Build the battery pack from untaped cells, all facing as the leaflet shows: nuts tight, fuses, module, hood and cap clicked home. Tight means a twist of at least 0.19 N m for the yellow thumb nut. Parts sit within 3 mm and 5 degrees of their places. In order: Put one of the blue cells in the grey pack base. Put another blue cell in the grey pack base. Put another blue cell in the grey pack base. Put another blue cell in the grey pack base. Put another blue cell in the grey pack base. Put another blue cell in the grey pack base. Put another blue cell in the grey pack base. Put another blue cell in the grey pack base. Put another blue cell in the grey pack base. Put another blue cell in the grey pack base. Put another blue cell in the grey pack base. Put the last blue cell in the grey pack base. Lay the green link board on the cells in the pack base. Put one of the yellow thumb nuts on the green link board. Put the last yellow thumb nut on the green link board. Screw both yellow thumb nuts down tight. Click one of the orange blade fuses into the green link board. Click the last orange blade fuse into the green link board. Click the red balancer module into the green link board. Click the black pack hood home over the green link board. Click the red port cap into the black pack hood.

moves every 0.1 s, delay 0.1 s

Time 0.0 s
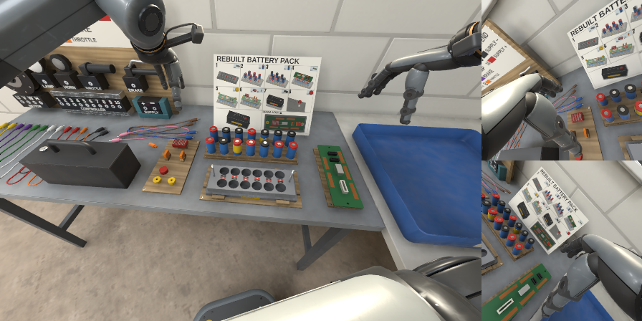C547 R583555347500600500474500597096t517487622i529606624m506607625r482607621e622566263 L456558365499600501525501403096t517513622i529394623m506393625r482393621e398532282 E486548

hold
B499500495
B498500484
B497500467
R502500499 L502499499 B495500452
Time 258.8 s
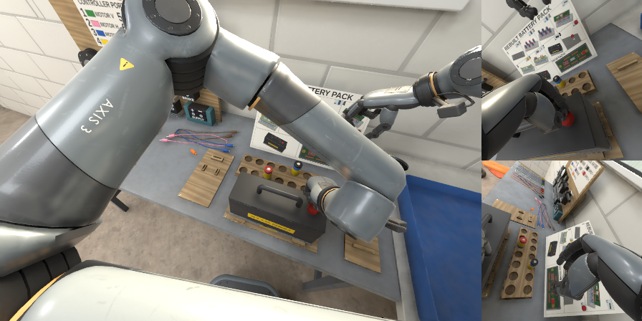C551 R578580340500600500433500574032t516522623i526571624m506571624r487541567e621519240 L551615304501600501489501401000t517456618i524446623m506442623r486457557e480520310 E509552

hold
hold
L499496499
L499487500
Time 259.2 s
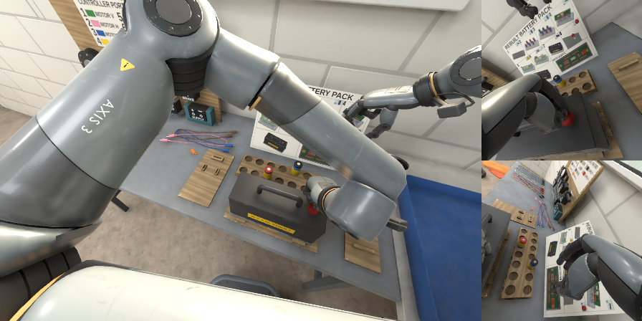C551 R578580340500600500433500574032t516522623i526571624m506571624r487541567e621519240 L551615304500600500490500401000t517456618i524446623m506442623r486457557e480520310 E509552

L499480500t502492498i499508498m500506498
L499480499t502491497i499509497m500504499
L500488499t499510505i500498502m500495504r500503510
Lt499506504i500502501m500499504
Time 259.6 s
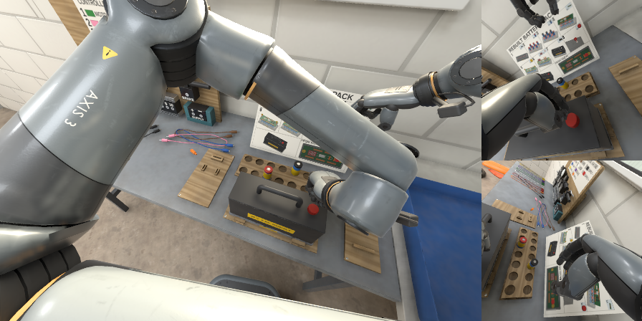C551 R578580340500600500433500574032t516522623i526571624m506571624r487541567e621519240 L551608304500600500490500401000t518455619i524446624m506447621r486457557e477516310 E509552

Lt499504503
L500500500t500497501m500504501
Lt500496501m500503500
Lt501492497i500506498m500505497r500500499
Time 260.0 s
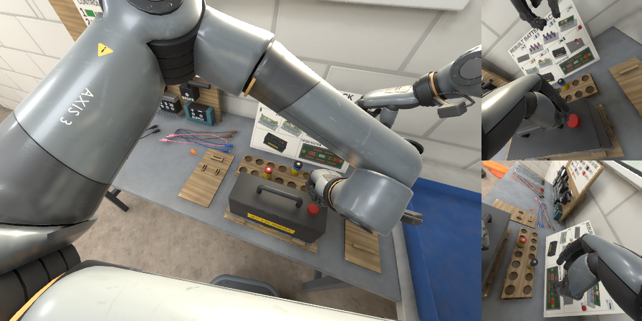C551 R578580340500600500433500574032t516522623i526571624m506571624r487541567e621519239 L551607304500600500490500401000t516461624i524447625m506447625r487460566e477516310 E509552

Li500504499m500502498
Lt501505499i501494500m500492500
Lt500517501i502482501m500483501r500500501
Lt500521501i502479500m500478501
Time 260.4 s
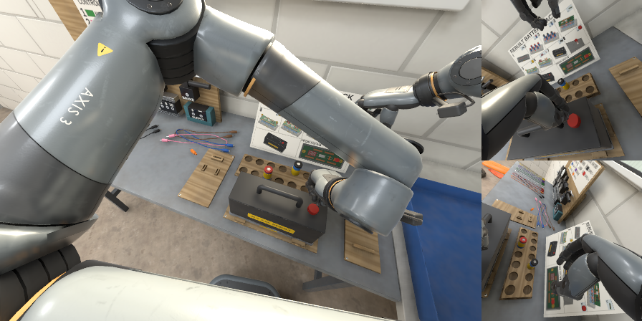C551 R578580340500600500433500574032t516522623i526571624m506571624r487541567e621519240 L551607304500600500490500401000t517461623i524445625m506444624r487460566e477516310 E509552

Li502484499
Lt500508500
Li500497500
hold
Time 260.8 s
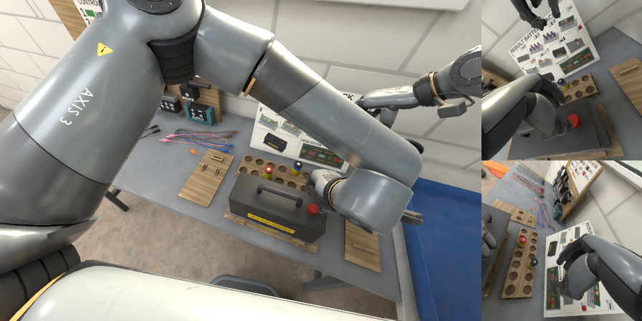C551 R578580340500600500433500574032t516522623i526571624m506571624r487541567e621519240 L551607304500600500490500401038t517480624i526426624m506426625r487460567e477516310 E509552

hold
hold
L499503499
L498509496
L497514495
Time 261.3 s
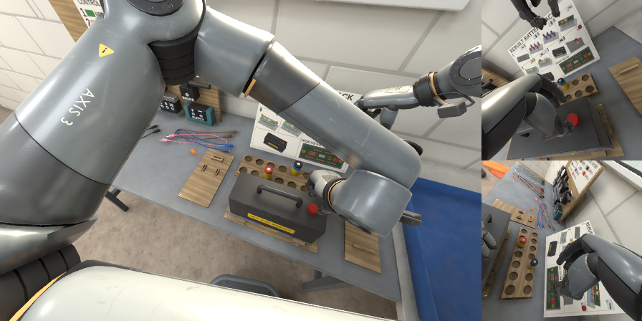C551 R578580340500600500433500574032t516522623i526571624m506571624r487541567e621519240 L551608304500600500490500401039t517481624i526425625m506425625r487460567e477516310 E509552

L498515497
L499514499
L500513500
L500511500
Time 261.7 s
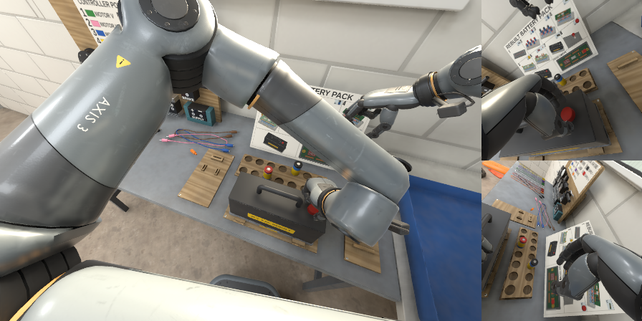C551 R578580340500600500433500574032t516522623i526571624m506571624r487541567e621519240 L550614303500600500490500401039t517481624i526425625m506425625r487460567e479519310 E509552

hold
hold
hold
Lt500493500i499505500m500505500
hold
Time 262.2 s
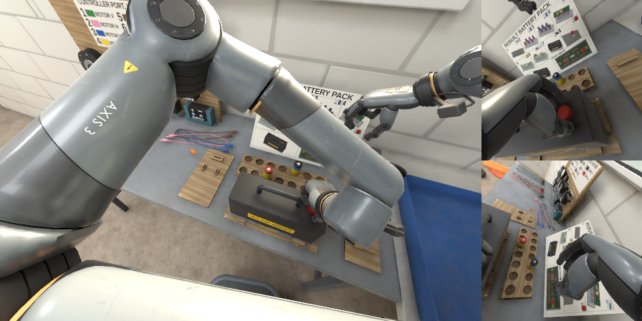C551 R578580340500600500433500574032t516522623i526571624m506571624r487541567e621519240 L550617303500600500490500401039t517481624i526425625m506425625r487460567e480521310 E509552

Lt500494500i499506500m500505500
Lt500495500i499506500m500505500
Lt500496500i499506500m500505500
Lt500501500i500501500m500505500
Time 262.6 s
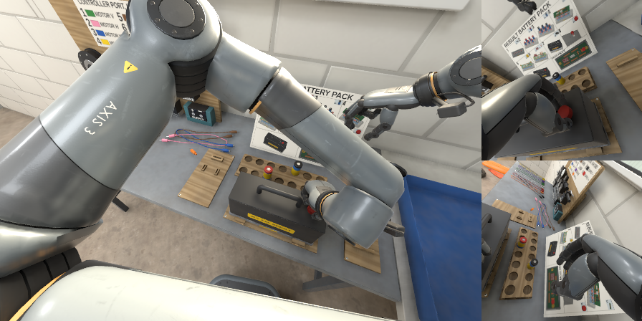C551 R578580340500600500433500574032t516522623i526571624m506571624r487541567e621519240 L550617303500600500490500401024t516473624i525433625m506433625r487460567e480521310 E509552

Lt500498499i500503499m500501499
Lt501489497i499506498m500503498r500500499
Lt502480494i499510497m500507497r500500497
Lt503474492i499513496m500511496
L500501500t503476492r500500497
L500503500i499513496r500500497
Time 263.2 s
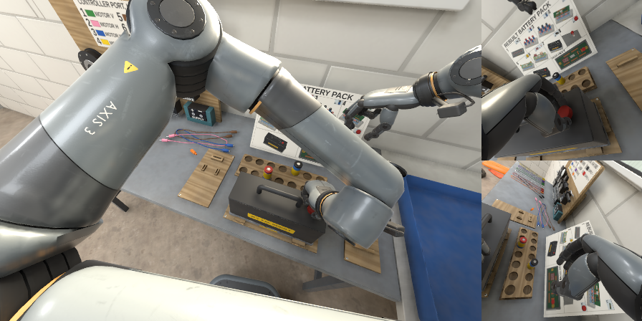C551 R578580340500600500433500574032t516522623i526571624m506571624r487541567e621519240 L550617303500600500490500401021t516472623i525434625m506435624r487460564e480521310 E509552

L500505501r500500497
L500507501r500500497
L500507500
L500507500m500509497r500499497
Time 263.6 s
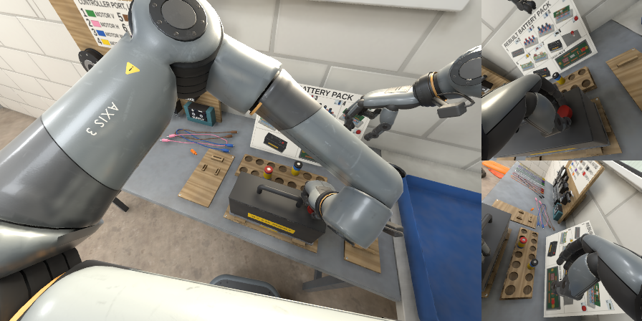C551 R578580340500600500433500574032t516522623i526571624m506571624r487541567e621519240 L550617303500600500490500401020t516472623i525434624m506436624r487460560e481521310 E509552

hold
hold
L500503500t504476492r500499499
L500500500
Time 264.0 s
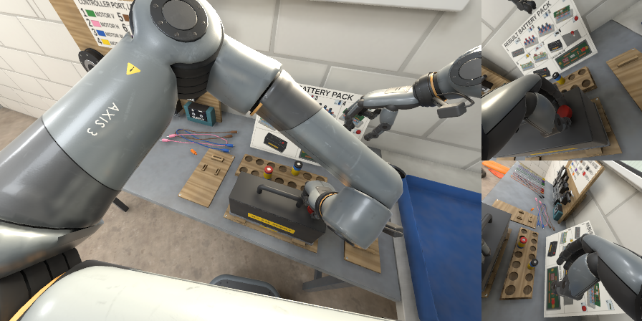C551 R578580340500600500433500574032t516522623i526571624m506571624r487541567e621519240 L550617303500600500490500400020t516472623i525434624m506436624r487459558e481521310 E509552

L501498501
L500496500
L500496500
hold
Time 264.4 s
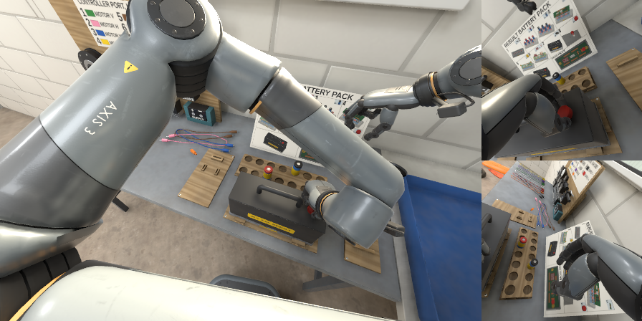C551 R578580340500600500433500574032t516522623i526571624m506571624r487541567e621519239 L550616303500600500490500401020t516472623i525434624m506436624r487458557e480520310 E509552

hold
hold
L500496500
hold
hold
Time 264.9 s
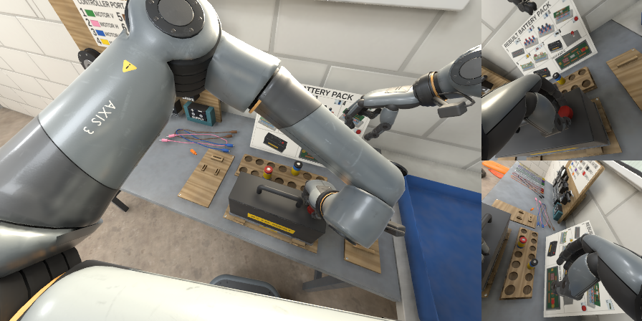C551 R578580340500600500433500574032t516522623i526571624m506571624r487541567e621519239 L550616302500600500490500401020t515471623i525434625m506435624r487458557e480520310 E509552

Lt505481494i499511497r500499499
L500502500t503486495r500499500
hold
Lt502494498i500501499m500503498r500501503
Lt501509501i501490501m500492500r500502506
Lt501520502i502483501m500485500r500501507
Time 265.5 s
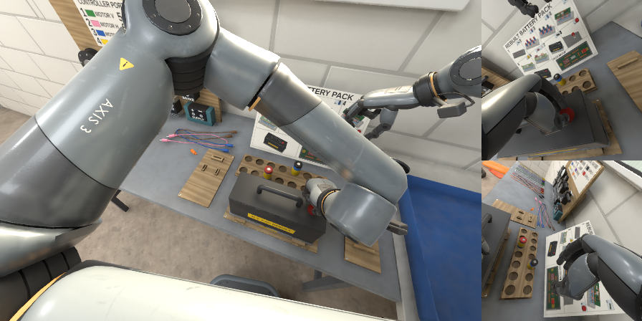C551 R578580340500600500433500574032t516522623i526571624m506571624r487541567e621519240 L550615303500600500490500401010t516464622i525439623m506437624r486457558e480520310 E509552

L500501500t501523502i502483501m500485501r500501506
Lt500518501i501491500r500501504
Lt500506500
hold
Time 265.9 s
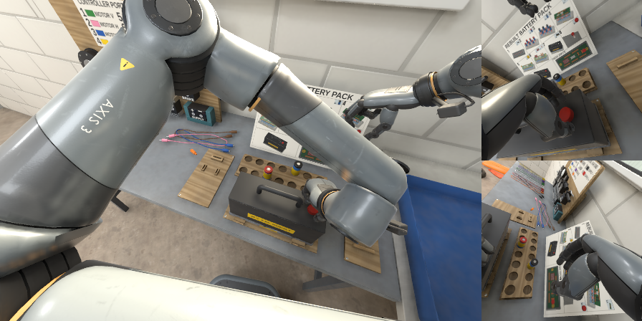C551 R578580340500600500433500574032t516522623i526571624m506571624r487541567e621519239 L550615303500600500490500401048t517486624i526421624m506422624r487459566e479520310 E509552

L499498500t500498500
L500484500
L499468501
L495457507
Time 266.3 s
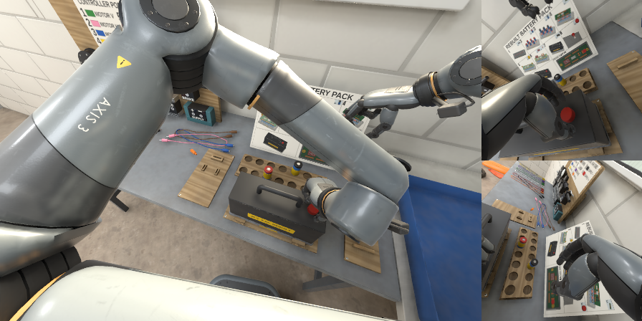C551 R578580340500600500433500574032t516522623i526571624m506571624r487541567e621519239 L550612303500600500490500401048t517486624i526421624m506421624r487460566e478518310 E509552

L490454514
L488460517
L489471516
L494485509
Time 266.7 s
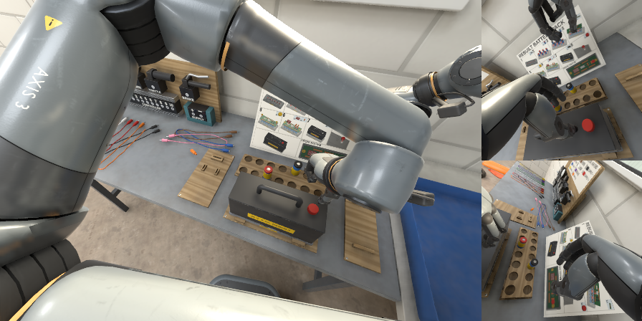C551 R578580340500600500433500574032t516522623i526571624m506571624r487541567e621519240 L546592309500600500490500401048t517485624i526421624m506421624r487460566e465508310 E509552

L499495503
hold
hold
hold
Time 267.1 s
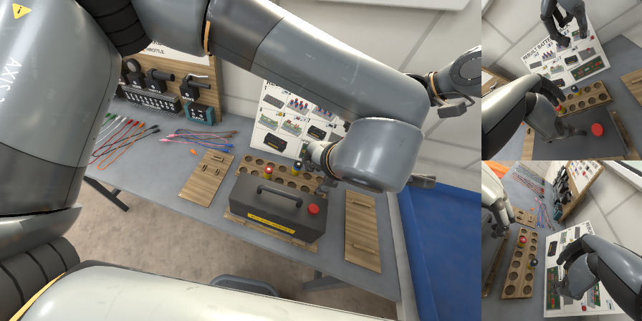C551 R578580340500600500433500574032t516522623i526571624m506571624r487541567e621519240 L545590310500600500490500401048t517485624i526421624m506421624r487460566e464508310 E509552

hold
hold
hold
hold
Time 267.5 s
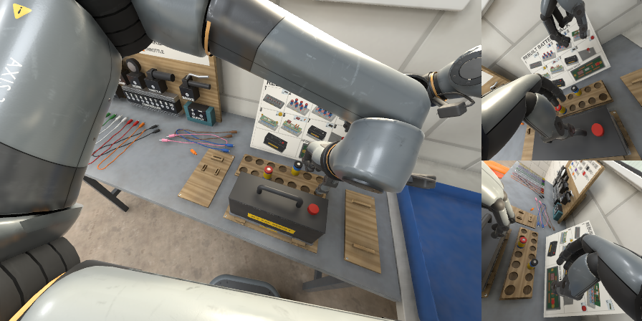C551 R578580340500600500433500574032t516522623i526571624m506571624r487541567e621519239 L545590310500600500490500401048t517485624i526421624m506421624r487460566e464508310 E509552

hold
hold
hold
hold
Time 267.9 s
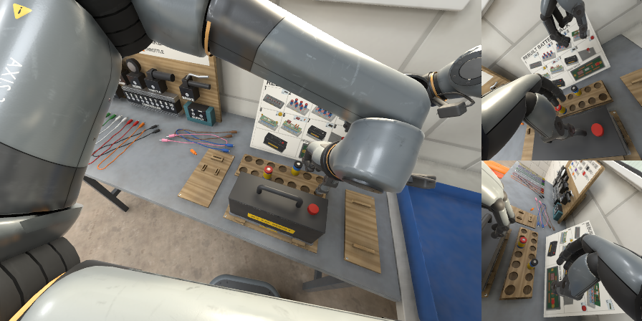C551 R578580340500600500433500574032t516522623i526571624m506571624r487541567e621519240 L545590310500600500490500401048t517485624i526421624m506421624r487460566e464508310 E509552

hold
hold
hold
hold
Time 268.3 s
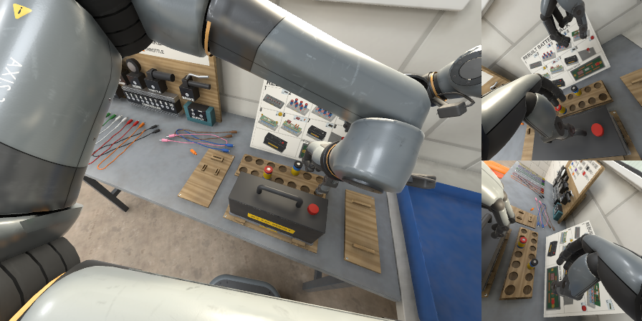C551 R578580340500600500433500574032t516522623i526571624m506571624r487541567e621519240 L545590310500600500490500401048t517485624i526421624m506421624r487460566e464508310 E509552

done
